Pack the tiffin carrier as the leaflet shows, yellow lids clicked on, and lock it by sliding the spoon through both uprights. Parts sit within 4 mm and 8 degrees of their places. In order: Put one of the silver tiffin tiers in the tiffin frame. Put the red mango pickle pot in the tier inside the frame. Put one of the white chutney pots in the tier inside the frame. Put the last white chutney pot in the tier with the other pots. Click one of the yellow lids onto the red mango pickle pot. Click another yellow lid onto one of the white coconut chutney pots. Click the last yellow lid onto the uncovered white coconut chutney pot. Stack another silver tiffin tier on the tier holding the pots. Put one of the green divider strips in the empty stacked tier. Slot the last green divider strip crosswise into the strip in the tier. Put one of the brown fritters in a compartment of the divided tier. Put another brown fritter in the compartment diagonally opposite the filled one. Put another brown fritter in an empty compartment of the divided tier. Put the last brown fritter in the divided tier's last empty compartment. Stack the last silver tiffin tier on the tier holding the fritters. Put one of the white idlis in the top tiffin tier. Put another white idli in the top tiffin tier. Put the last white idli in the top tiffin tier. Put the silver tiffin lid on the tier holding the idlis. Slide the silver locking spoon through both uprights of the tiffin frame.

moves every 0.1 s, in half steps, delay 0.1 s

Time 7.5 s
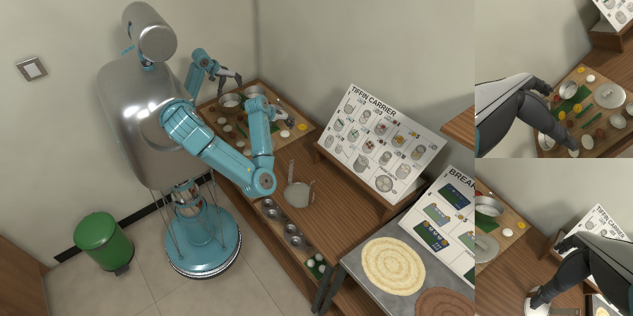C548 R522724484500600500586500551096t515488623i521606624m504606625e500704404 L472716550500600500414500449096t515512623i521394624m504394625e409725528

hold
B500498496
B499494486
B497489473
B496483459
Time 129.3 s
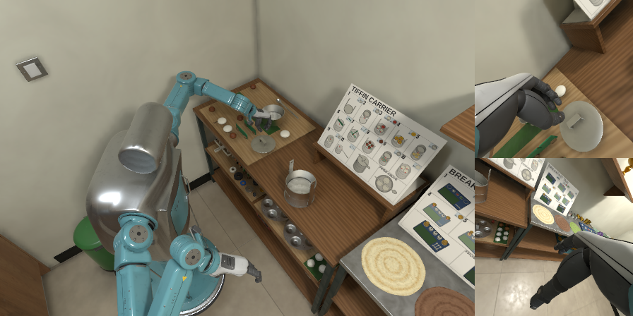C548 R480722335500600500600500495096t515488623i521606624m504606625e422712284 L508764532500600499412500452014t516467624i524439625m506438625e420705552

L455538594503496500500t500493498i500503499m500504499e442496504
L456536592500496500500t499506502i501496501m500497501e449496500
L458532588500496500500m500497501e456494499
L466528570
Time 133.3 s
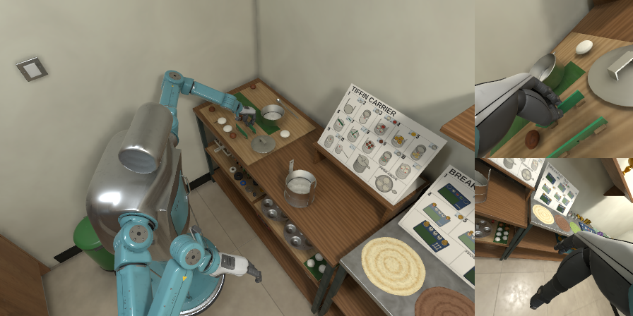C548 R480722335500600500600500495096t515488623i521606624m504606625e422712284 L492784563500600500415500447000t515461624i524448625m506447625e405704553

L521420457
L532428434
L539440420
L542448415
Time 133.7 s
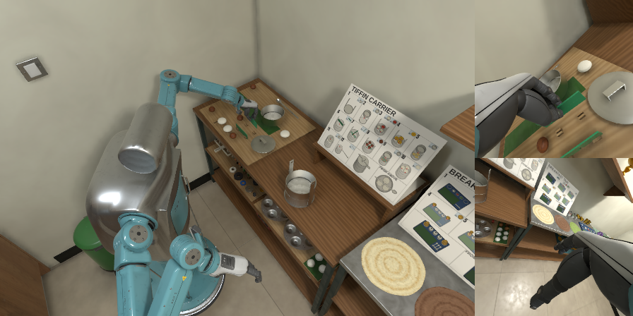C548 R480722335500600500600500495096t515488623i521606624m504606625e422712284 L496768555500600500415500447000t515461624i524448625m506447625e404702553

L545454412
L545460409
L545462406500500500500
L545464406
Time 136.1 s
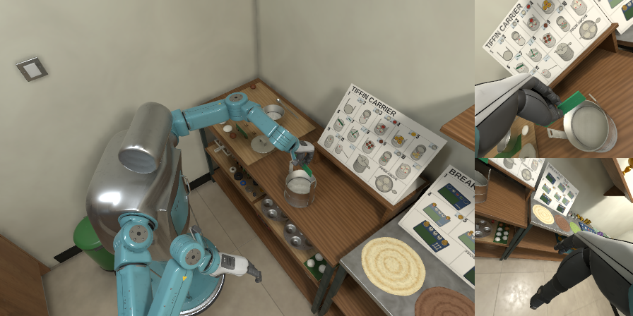C548 R480722335500600500600500495096t515488623i521606624m504606625e422712284 L546740452500600500415500447000t515461624i524448625m506447625e483700499

L500504500
L499522499502496496500
L499544499503492495500
L499566499503490495500e503528495
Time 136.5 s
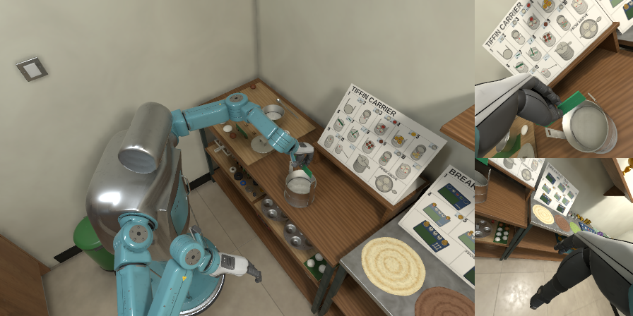C548 R480722335500600500600500495096t515488623i521606624m504606625e422712284 L546742452501600500416501446000t515461624i524448625m506447625e483701499

L499578499502492496500e502532496
L499582499e500538497
L500578500e497538497
L500576500e497538497
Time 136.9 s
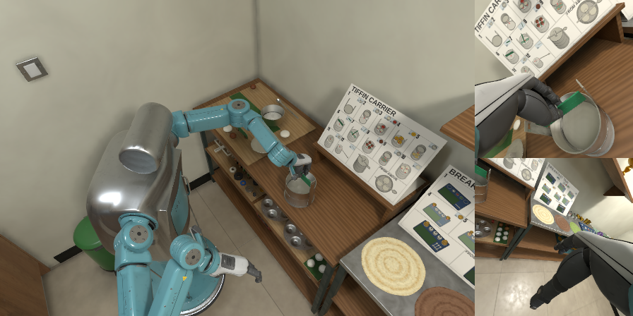C548 R480722335500600500600500495096t515488623i521606624m504606625e422713284 L545760452504600502419504442000t515461624i524448625m506447625e483708498

L500570500e498534494
L500554500
L500536500
L500526500
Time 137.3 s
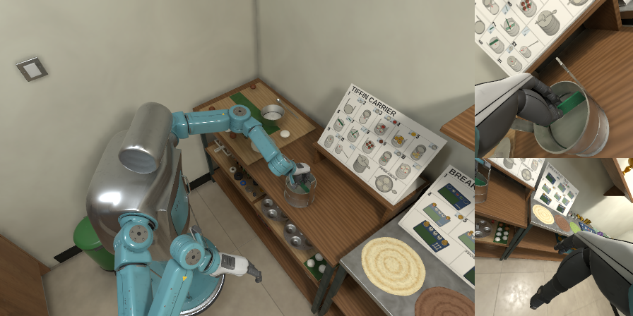C548 R480722335500600500600500495096t515488623i521606624m504606625e422712284 L546773452504600502419504442000t515461624i524448625m506447625e482715497

L500520500
L500510500
hold
hold
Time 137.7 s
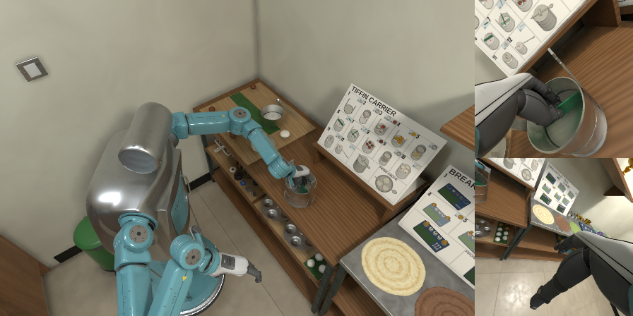C548 R480722335500600500600500495096t515488623i521606624m504606625e422712284 L545776452504600502419504442000t515461624i524448625m506447625e482718496

Lt500494498i499503499m500503499
Lt500498500i500501500m500501500
Lt500501500i500499500m500499500
Lt500501500
Lt500502500i500498500m500498500
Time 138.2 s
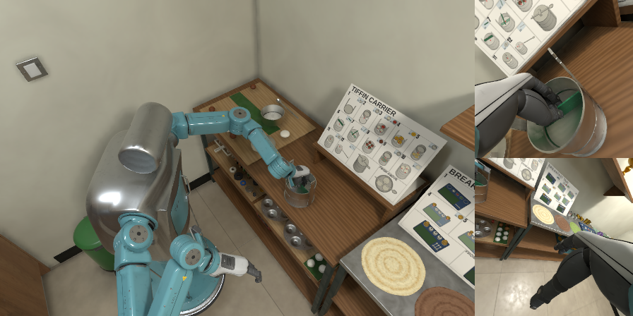C548 R480722335500600500600500495096t515488623i521606624m504606625e422712284 L545776452504600502419504442000t515462624i524447625m506446625e482718496

Lt500502500i500497500m500498500
Lt500503500i500496500m500496500
Li500494500m500496500
hold
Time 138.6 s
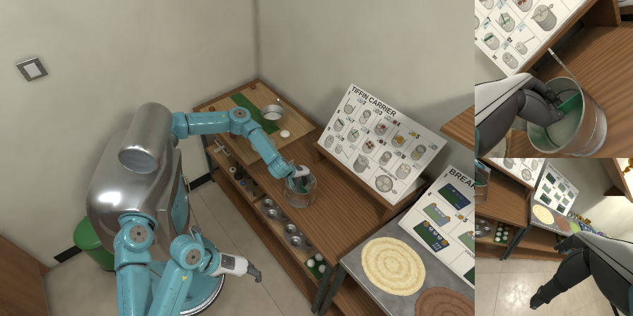C548 R480722335500600500600500495096t515488623i521606624m504606625e422712284 L545776452504600502419504442006t514464624i524444625m506443625e482718496

Lt501501500m500498500
L500498500
L500488500
L500474500
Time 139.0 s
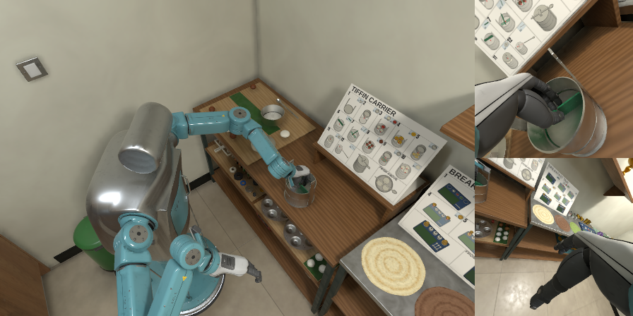C548 R480722335500600500600500495096t515488623i521606624m504606625e422712284 L545776452504600502419504442011t515466624i524440625m506440625e482718496

L500448500t500501500
L500424500
L499404501e504448507
L494396508e501442513
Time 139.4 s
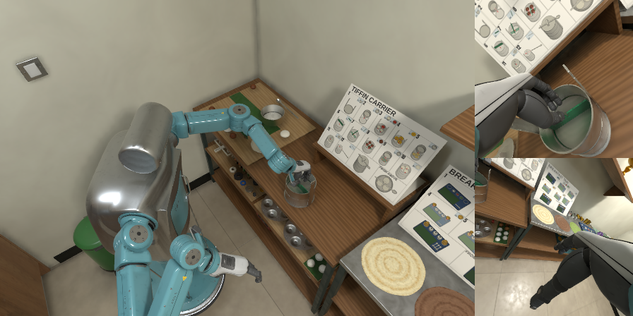C548 R480722335500600500600500495096t515488623i521606624m504606625e422712284 L545766452504600502419504442012t515467624i524440625m506440625e483713498

L480406531501500501500e491450535
L465426557503500503500
L453458579503500503500
L447484590503502503500
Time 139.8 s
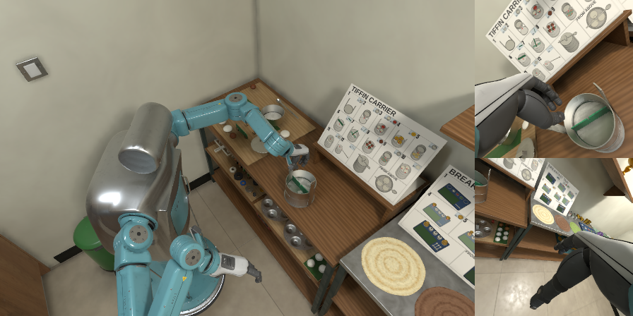C548 R480722335500600500600500495096t515488623i521606624m504606625e422712284 L541746458503600503419504442012t515467624i524440625m506440625e481703505

L442506594504502504500
L442516594502500506500e440502589
L442524594502500506500
L444528593505502506500
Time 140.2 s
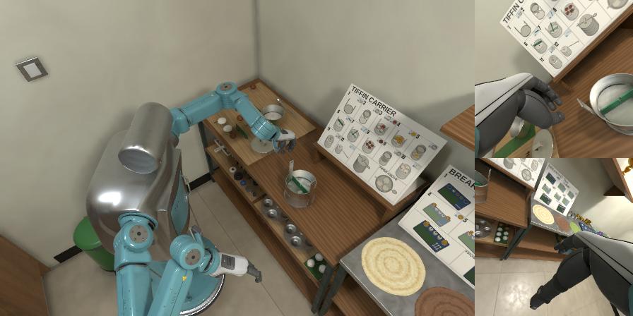C548 R480722335500600500600500495096t515488623i521606624m504606625e422712284 L529746478501600505418504443012t515467624i524440625m506440625e470703524

L444532593505502506500
L445534592504502504500
L445536589504502504500
L445536589504502504500
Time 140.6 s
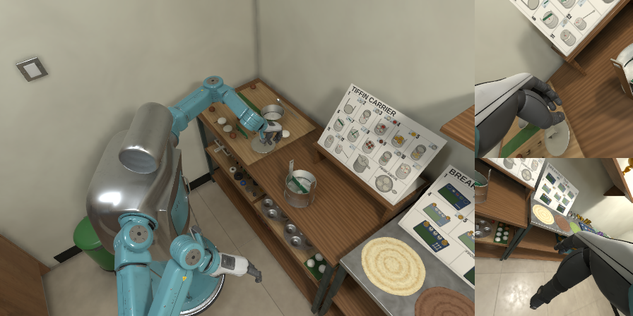C548 R480722335500600500600500495096t515488623i521606624m504606625e422712284 L517752498498600508417503444012t515467624i524440625m506440625e453705540

L445538589504502504500
L445540589504500504500
L445540589504500504500
L445540589504502504500
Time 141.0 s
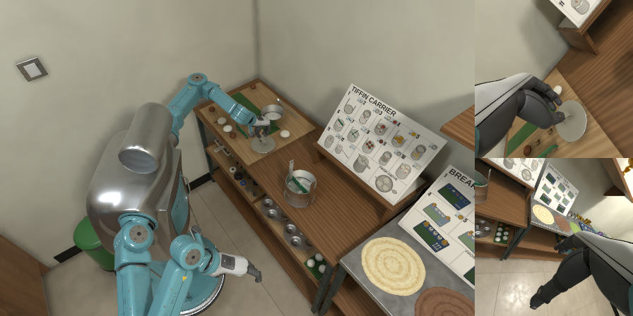C548 R480722335500600500600500495096t515488623i521606624m504606625e422712284 L505760517496599511416502445012t515467624i524440625m506440625e433707549

L447542588504502504500
L447544588504502504500
L448542586
L450538582503500503500e429492501
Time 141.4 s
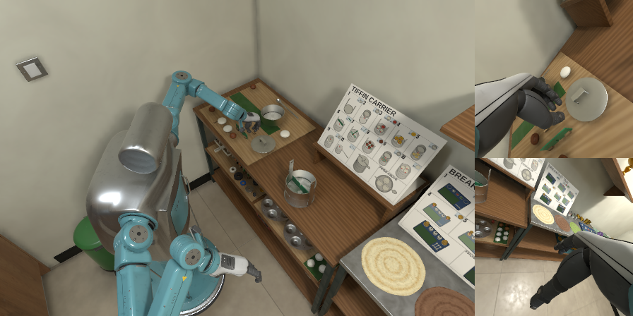C548 R480722335500600500600500495096t515488623i521606624m504606625e422712284 L494769536492599514415501447012t515467624i524440625m506440625e414705553

L459532563
L473522545
L486512523
hold
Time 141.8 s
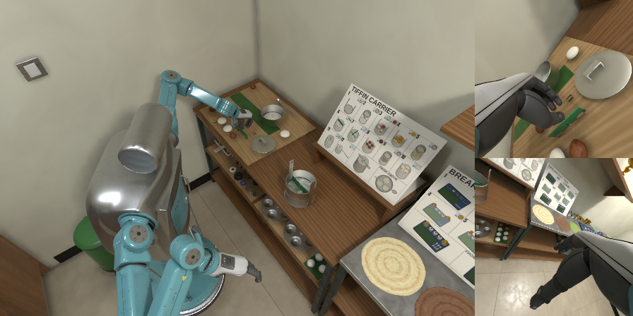C548 R480722335500600500600500495096t515488623i521606624m504606625e422712284 L485776550491599515415500447012t515467624i524440625m506440625e403703553

L500500500
hold
L499504499t500501500i500499500m500499500
L497520497
L496536496501502501500
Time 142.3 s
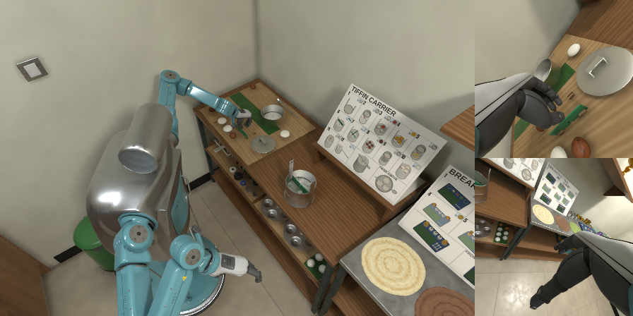C548 R480722335500600500600500495096t515488623i521606624m504606625e422712284 L484777551491599515415500447013t515467624i524439625m506439625e402703553

L496540498
L499536499500500500500
L499532499
L500524500
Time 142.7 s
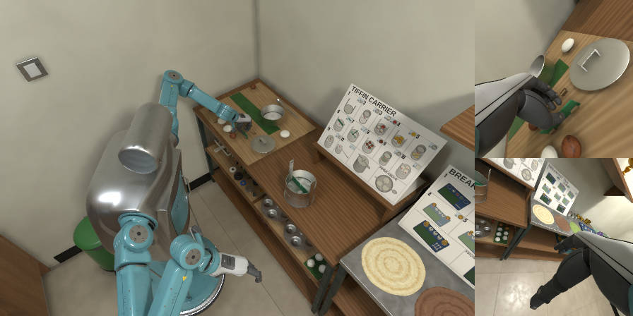C548 R480722335500600500600500495096t515488623i521606624m504606625e422712284 L484785550490598515415500447014t515468624i524439625m506439625e405704553

L499514499
hold
hold
hold
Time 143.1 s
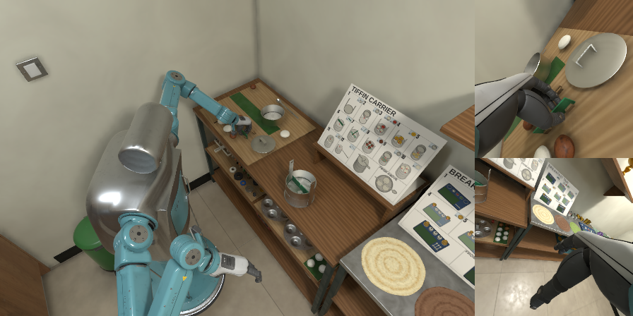C548 R480722335500600500600500495096t515488623i521606624m504606625e422712284 L483788550491598515415500447014t515468624i524439625m506439625e407704553

Lt500496500i500505500m500505500
hold
Li500505500m500505500
Lt500497501i499506500m500505500
Lt500497501i500505500m500505500
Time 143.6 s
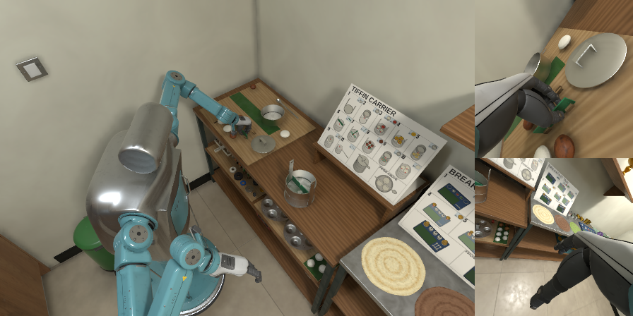C548 R480722335500600500600500495096t515488623i521606624m504606625e422712284 L483788550491598515415500447006t515464624i524443625m506443625e407704553

Lt500496500i500505500m500505500
L500494500t500494500i500501500m500500499
L500484500t500496499i499503499m500502499
L502462496t501492497i498505498m500504498
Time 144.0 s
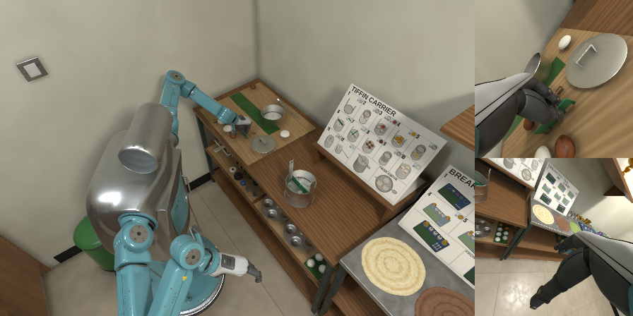C548 R480722335500600500600500495096t515488623i521606624m504606625e422712284 L484787550491598515415500447000t515462625i525447626m506447626e407704553

L509438489500502500500t501489495i498507497m500506497
L520422474500510500500
L534420454500522500500t501489496m499506497
L543426437500530500500i499506498
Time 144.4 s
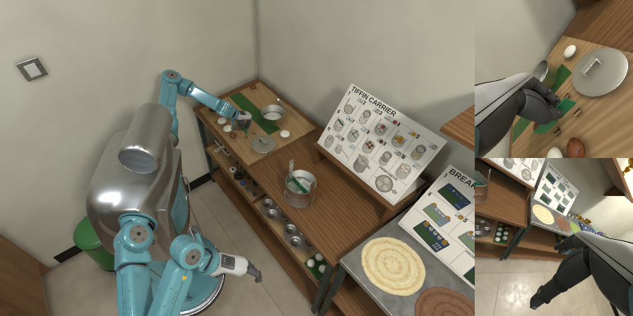C548 R480722335500600500600500495096t515488623i521606624m504606625e422712284 L485778549491598515414500448000t515461624i524448626m507447625e404703553

L550432426500534500500
L551442422500536500500
L551450422499538501500
L550456424499538501500
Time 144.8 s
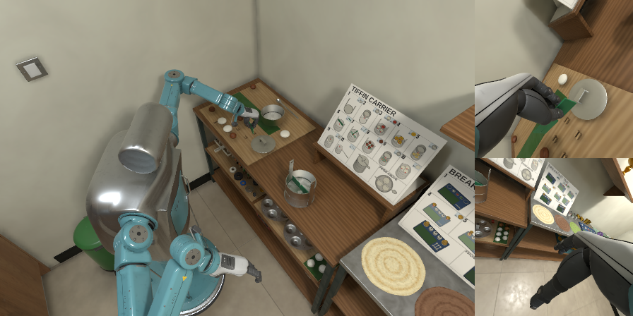C548 R480722335500600500600500495096t515488623i521606624m504606625e422712284 L496761533495598517404500472000t515461624i525448626m506447625e410703553

L548460425500540500500
L544466426500540500500
L541470426500538500500
L541472426499538499500
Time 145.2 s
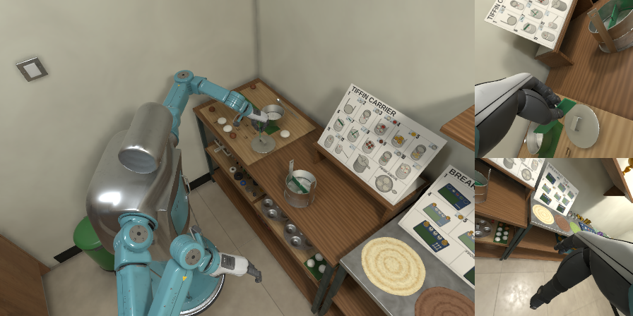C548 R480722335500600500600500495096t515488623i521606624m504606625e422712284 L506752517500598518400500501000t515461624i525448626m506447625e423704552

L541474426499538499500e559496485
L541476426500538500500
L543476425500538500500
L541480423500540500500
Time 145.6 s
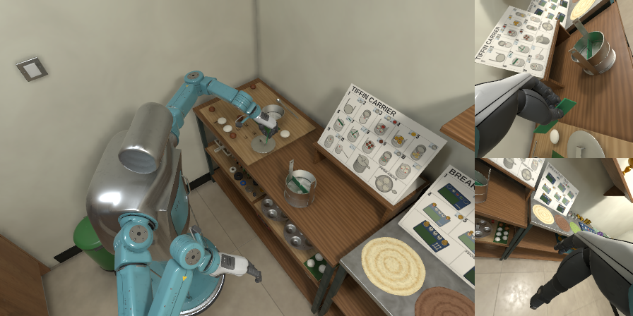C548 R480722335500600500600500495096t515488623i521606624m504606625e422712284 L515747501505598517404500529000t515461624i525448626m506447625e436704549

L540482422499540499500
L542484417499538499500
L542486415500538500500
L544486410500538500500e569492452
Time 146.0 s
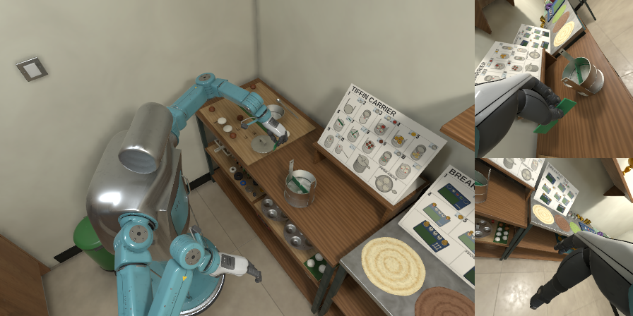C548 R480722335500600500600500495096t515488623i521606624m504606625e422712284 L524743484510598515417500555000t515461624i525448626m506447625e450704542

L545488406499538499500e568490445
L544492405499536499500
L541494402499534499500
L535498416500526500500
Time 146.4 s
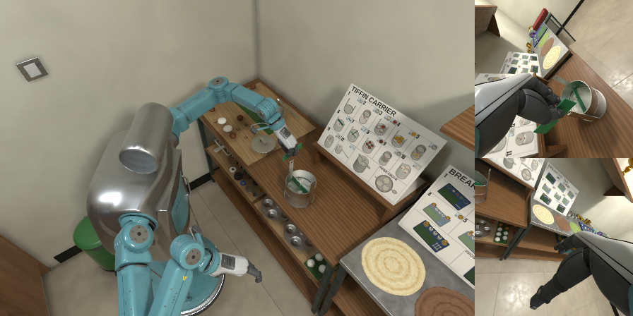C548 R480722335500600500600500495096t515488623i521606624m504606625e422713284 L534740464513598511435500576000t515461624i525448626m506447625e465702530

L526500436500518500500
L515502460499510499500
L505502482499504499500
hold
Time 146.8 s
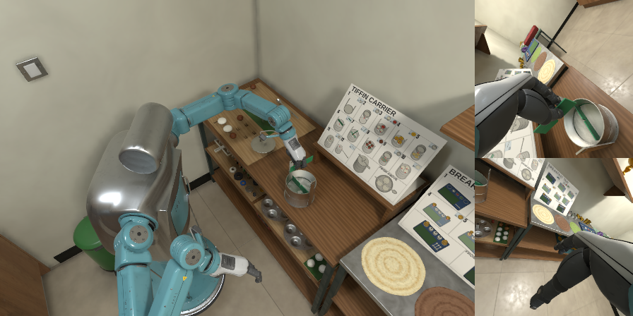C548 R480722335500600500600500495096t515488623i521606624m504606625e422713284 L539740450514598510447500585000t515461624i525448626m506447625e474703519

hold
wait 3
L500500503
hold
hold
